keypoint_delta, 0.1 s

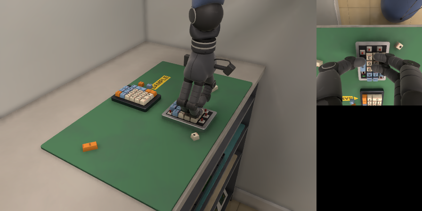R 109 421 619, 0 100 0, -58 0 -81, 16, tips 0 -21 159, 15 20 161, -15 16 159. Base. Camera 458, -1 55 83, 100 1 0

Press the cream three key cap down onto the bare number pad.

R500500500503500504497500496t500501500i500500499m500503501 B500500500
